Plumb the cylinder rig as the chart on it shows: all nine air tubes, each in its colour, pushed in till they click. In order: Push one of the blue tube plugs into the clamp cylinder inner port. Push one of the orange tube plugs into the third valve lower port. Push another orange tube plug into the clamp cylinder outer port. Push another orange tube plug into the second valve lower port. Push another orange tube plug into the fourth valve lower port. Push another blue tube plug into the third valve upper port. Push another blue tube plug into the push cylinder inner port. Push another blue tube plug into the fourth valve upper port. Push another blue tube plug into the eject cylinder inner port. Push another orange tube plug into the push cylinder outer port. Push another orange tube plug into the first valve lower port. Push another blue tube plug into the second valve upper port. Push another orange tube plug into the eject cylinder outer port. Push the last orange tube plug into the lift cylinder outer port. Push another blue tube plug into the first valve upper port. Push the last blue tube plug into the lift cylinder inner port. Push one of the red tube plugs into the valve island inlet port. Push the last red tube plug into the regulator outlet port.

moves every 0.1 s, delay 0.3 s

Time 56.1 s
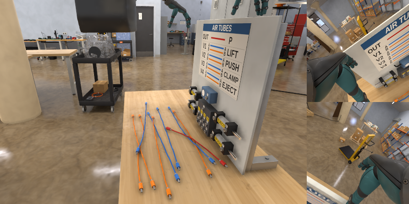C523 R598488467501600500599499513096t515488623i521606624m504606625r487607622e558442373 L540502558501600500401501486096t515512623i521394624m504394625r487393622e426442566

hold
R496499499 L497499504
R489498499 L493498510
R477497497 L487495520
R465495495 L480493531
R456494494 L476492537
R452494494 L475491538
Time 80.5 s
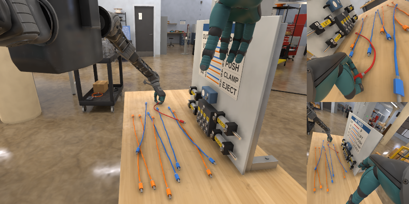C523 R532516342486598510559500580096t515488623i521606624m504606625r487607622e442486292 L510645586492600494433499575002t519466607i518442608m506455563r490457556e456539559

hold
hold
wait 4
L499500502500498500500
L498499505500495500500
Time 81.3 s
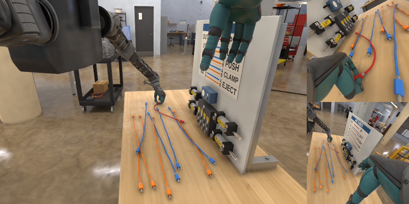C523 R532516342486598510559500580096t515488623i521606624m504606625r487607622e442486292 L510645586492600494433499575002t519466607i518442608m506455563r490457556e456539559

L497498509500491500500
L496496512500487499500
L495496514500484499500
L495496515500483500500
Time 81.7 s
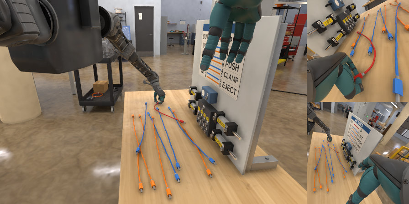C523 R532516342486598510559500580096t515488623i521606624m504606625r487607622e442486292 L510645587493600494430499571002t519466607i518443608m506455563r490457556e456538560

L496497515500483500500
L497498515500483500500
L499501516500483500500
L501503517500483500500
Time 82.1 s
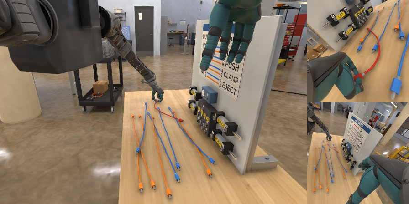C523 R532516342486598510559500580096t515488623i521606624m504606625r487607622e442486292 L508643593495600492415499552002t519466607i518443608m506455563r490457556e451535562

L502504517500483500500
L503505516500485500500t502477484r500500499
L502504512501489500500
L502503507501493500500
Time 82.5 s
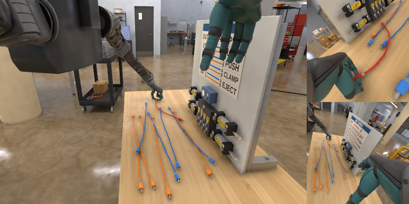C523 R532516342486598510559500580096t515488623i521606624m504606625r487607622e442486292 L508643600497600491404499529002t519466607i518443608m506455563r490457556e448535562

L500501504
hold
hold
hold
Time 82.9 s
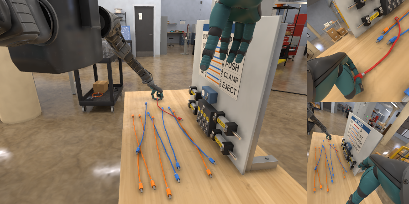C523 R532516342486598510559500580096t515488623i521606624m504606625r487607622e442486292 L509645604498600491401499514002t519466607i518443608m506455563r490457555e449537561

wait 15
Lt501477483
hold
hold
hold
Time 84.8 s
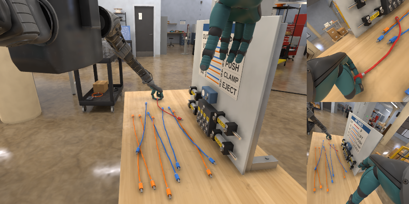C523 R532516342486598510559500580096t515488623i521606624m504606625r487607622e442486292 L508645604498600491401499514002t519466607i518442608m506455563r490457555e449537561

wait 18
Lt501478484i505520486
L500501500t500489493i502511494
Lt500501500i500501500
Lt500502500i500498500
Lt500504500i499495500
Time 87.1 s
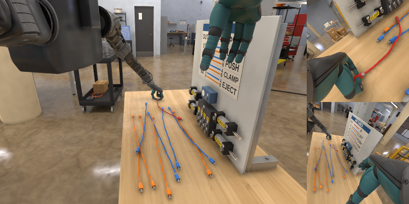C523 R532516342486598510559500580096t515488623i521606624m504606625r487607622e442486292 L508645604498600491401499514002t518465607i518442608m506455563r490457555e449537561

Lt500505500i499493500m500501503r500501503
Li499495500m500500506r500503506
Lt499501499m500500506r500502507
Lt499499499i500500499m500500506r500501506
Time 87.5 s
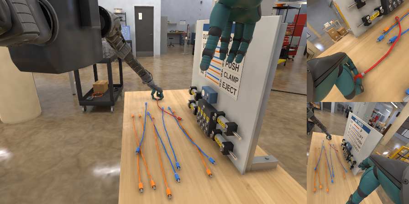C523 R532516342486598510559500580096t515488623i521606624m504606625r487607622e442486292 L508645604498600491401499514005t518468607i518440608m506455563r490457555e449538561

Lm500501505r500500504
Lt500499500m500501504r500500503
L501499500
L501499500499499499500
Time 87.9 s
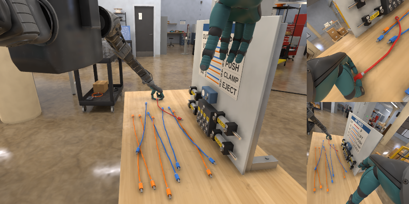C523 R532516342486598510559500580096t515488623i521606624m504606625r487607622e442486292 L508645604498600491401499514010t518471606i517435608m507456570r490459563e449538561

L500495500
L500490500500500500500
L501483497500501500500
R500500500 L502478490500502499500
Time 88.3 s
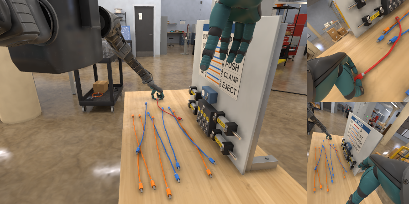C523 R532516342486598510559500580096t515488623i521606624m504606625r487607622e442486292 L509645604498600491401500514009t518470606i518436608m507457574r490459566e449538561

L504477477499505498500
L507479464498508497500
L508482455498510496500e481480505
L508483451498511495500e477489501
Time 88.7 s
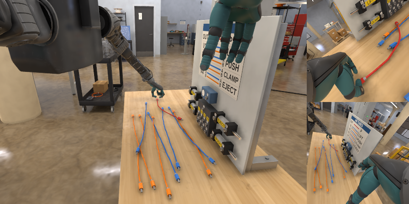C523 R532516342486598510559500580096t515488623i521606624m504606625r487607622e442486292 L509638603499600491401500515009t518470606i518436608m507457574r490459566e444529565

L508483450497511495500e476497498
L509483451497511495500e476503495
L509483451497512495500e479506494
L509483450497512496500e483508494
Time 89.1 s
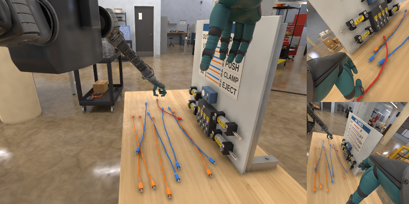C523 R532516342486598510559500580096t515488623i521606624m504606625r487607622e442486292 L513630585503599489404506528009t518470606i518436608m507457574r490459566e436520567

L509483451497512496500e485512493
L508484453496512496500e486516491
L508487461496516497500e496519492
L509491471497522498500e511521495
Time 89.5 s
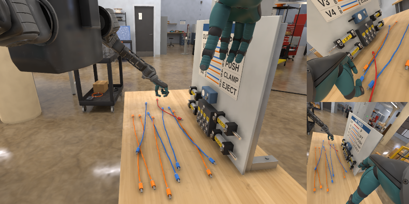C523 R532516342486598510559500580096t515488623i521606624m504606625r487607622e442486292 L517623563508598484411514544009t518470606i518436608m507457574r490459566e427521565

L509495483497528500500e527518499
L508498493498533501500e543510504
L508499498498535502500e553502506
L508500500499534502500e555500503
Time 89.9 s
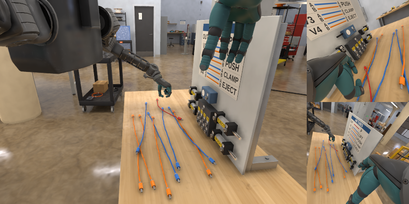C523 R531516342486598510559500580096t515488623i521606624m504606625r487607622e442486292 L520617545507597478426520564009t518470606i518436608m507457574r490459566e426529562

L507501501500533502500
L505502503502532502500
L504503506505531502500
L501507509509532502500
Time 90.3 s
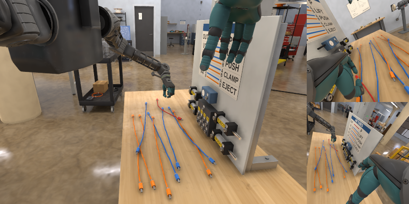C523 R532516342486598510559500580096t515488623i521606624m504606625r487607622e442486292 L523616543493597475465521591009t518470606i518436608m507457574r490459566e446532564

L499510511512533501500
L499511513514534499500
L498512514515534497500
L498512511514534495500
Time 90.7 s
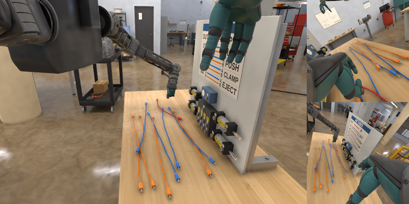C523 R532516342486598510559500580096t515488623i521606624m504606625r487607622e442486292 L524618547481597488511514598009t518470606i518436608m507457574r490459566e464533560

L500511507512534494500
L505509498509534494500
L510508489506535496500
L514507481504536497500
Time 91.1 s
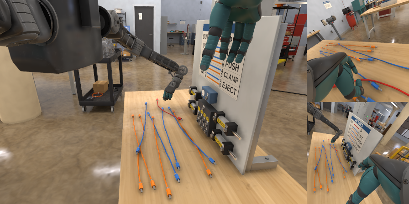C523 R532516342486598510559500580096t515488623i521606624m504606625r487607622e442486292 L524623554486597518558493581009t518470606i518436608m507457574r490459566e471533558

L516506476503535498500
L516506476503534498500
L514509478502531497500
L510514484502523498500
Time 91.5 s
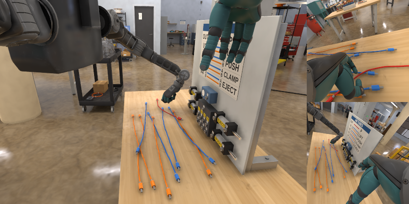C523 R532516342486598510559500580096t515488623i521606624m504606625r487607622e442486292 L528627551506595530590482539009t518470606i518436608m507457574r490459566e474535556

L506518491501514499500
L503516496500506499500
L501512499
L500506500500500500500
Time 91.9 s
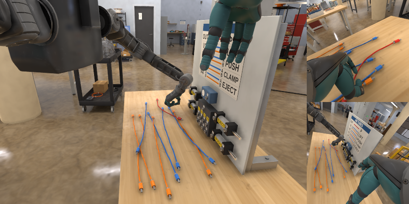C523 R532516342486598510559500580096t515488623i521606624m504606625r487607622e442486292 L535631542521594527598479496009t518470606i518436608m507457574r490459566e477539552

hold
hold
hold
L500501501
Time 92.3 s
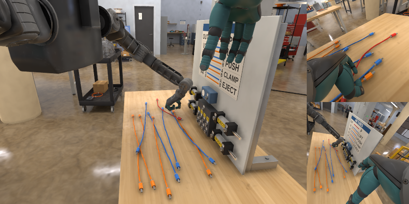C523 R532516342486598510559500580096t515488623i521606624m504606625r487607622e442486292 L536636540523594526597478490009t518470606i518436608m507457574r490459566e478542550

L501504505
L502506509
L502510512
L503513514
L502513509
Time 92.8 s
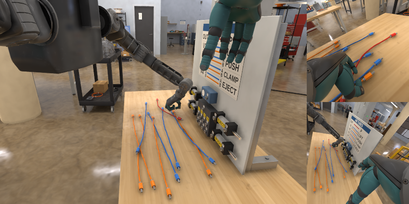C523 R532516342486598510559500580096t515488623i521606624m504606625r487607622e442486292 L536636541523594526597479490009t518470606i518436608m507457574r490459566e478542550

L501512503
L500509501
L500506501
L500503500
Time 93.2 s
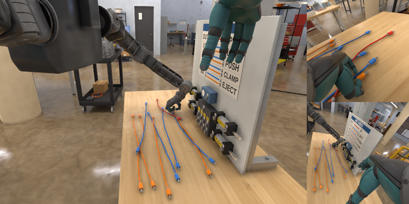C523 R532516342486598510559500580096t515488623i521606624m504606625r487607622e442486292 L537641546523594526597479490009t518470606i518436608m507457574r490459566e479544548

hold
Li500500501
hold
Lt500496500i500504501
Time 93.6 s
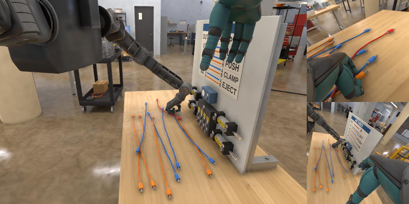C523 R532516342486598510559500580096t515488623i521606624m504606625r487607622e442486292 L537644547523594526597479490009t518470606i518436607m507457574r490459566e479546546

Lt500495500
Li500504501
Li501504501
Lt500499498i500503499
Lt501489494i502512494m500500498r500500498
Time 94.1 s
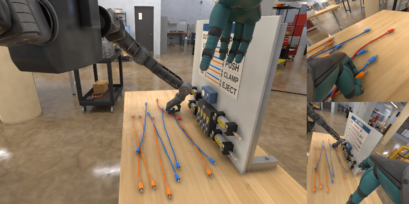C523 R532516342486598510559500580096t515488623i521606624m504606625r487607622e442486292 L537644547523594526597479490004t518467606i518439607m507457574r490459566e479546546

Lt503480488i504519488m500500497r500500497
Lt503477486i505520486m500500497r500500497
L500501500m500500497r500500497
Lt503476484i504520487m500500497r500500497
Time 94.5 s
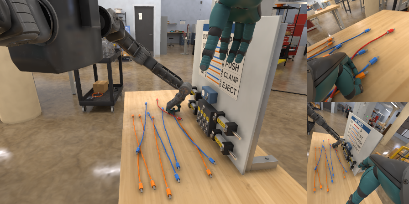C523 R532516342486598510559500580096t515488623i521606624m504606625r487607622e442486292 L537644547523594526597479490003t517467606i518441607m507457573r490459565e479546546

Li504519488m500500497r500500497
Lm500500497r500500497
hold
Lm500500497r500499497
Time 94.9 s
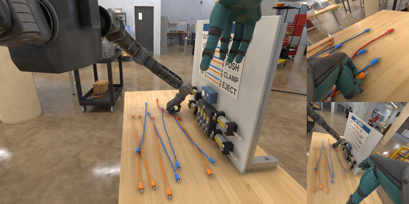C523 R532516342486598510559500580096t515488623i521606624m504606625r487607622e442486292 L537644547523594526597478490002t517467608i519443606m507456569r490459561e479546546

Lt503475481i503515492m500500497
Lt503476482i502513496
Lt503479485i501508501m500499498r500499499
Lt500501500i498492511m500500504r500500504
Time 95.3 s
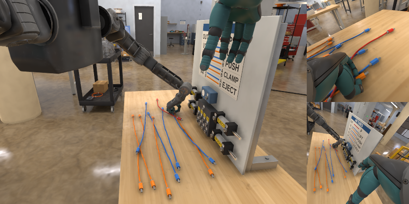C523 R531516342486598510559500580096t515488623i521606624m504606625r487607622e442486292 L537644546523594526597479490000t518466608i520449601m507456566r490459558e479546546

Lt500494496i498494508m499500510r500502509
Lt500495497i498493508m499500508r500502507
Lt501492496i499496507m500500503r500500503
Lt501492495r500499499
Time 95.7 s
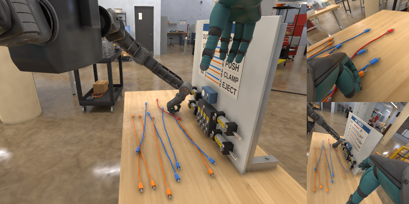C523 R532516342486598510559500580096t515488623i521606624m504606625r487607622e442486292 L537644547523594526597479490000t518463608i521455599m507456564r490458557e479546546

Lm500500499
Lt501493496
L500502500
Lt501493495
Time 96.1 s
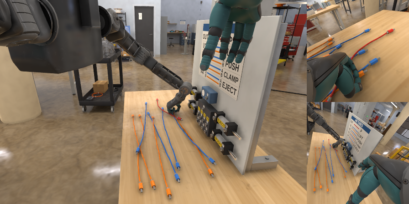C523 R532516342486598510559500580096t515488623i521606624m504606625r487607622e442486292 L537644547523594526597479490000t517463609i521454600m506457571r490459563e479545546

Lt501492495
hold
L500500500
L499496500
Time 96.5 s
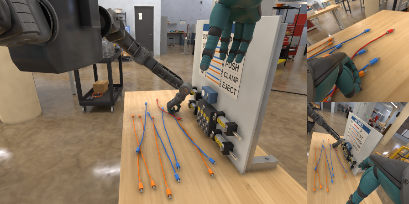C523 R532516342486598510559500580096t515488623i521606624m504606625r487607622e442486292 L537644547523594526597479490000t517463609i521454600m506456571r490459563e479546546

L499490500500501500500
L497481500500504499500t501491494i499498505e491490513
L494475501500509499500t501490494m500500499r500500499e489483519
L488474501500516499500t501490493i499499504
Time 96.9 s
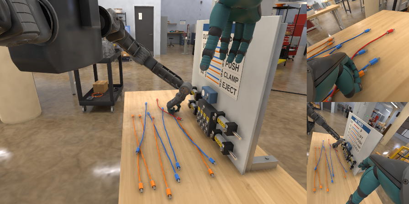C523 R532516342486598510559500580096t515488623i521606624m504606625r487607622e442486292 L537643546523594526597479490000t517463609i521454601m506456571r490459563e479545547

L485475501499522498500t501489493i499499504
L484478500498525498500t502488492i500500504
L487481501498527499500m500500499
L492486501498527499500t502491494i499498505m500500497r500500497
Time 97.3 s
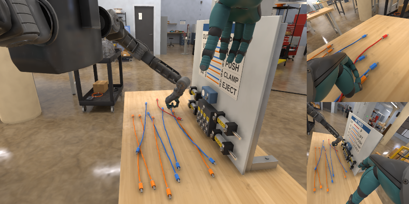C523 R532516342486598510559500580096t515488623i521606624m504606625r487607622e442487292 L535634547528593522595477477000t517463610i521454601m506457570r490459562e475538555

L496492501498521499500t501493496i498495507
Lt501492495i499497506m500499500r500500499
Lt501491495m500500501r500500501
L501500500500500500500
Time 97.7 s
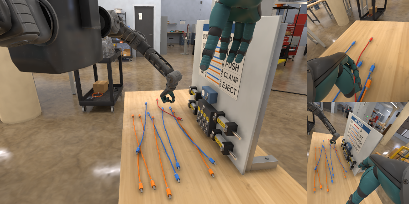C523 R532516342486598510559500580096t515488623i521606624m504606625r487607622e442486292 L530625546536593507578474443000t517463610i521454601m506456568r490459561e471522563

hold
L500500500t501492495i499497505m500500501r500500501
Lm500500502r500500502
hold
Lt501495495i498495505m500500502r500500502
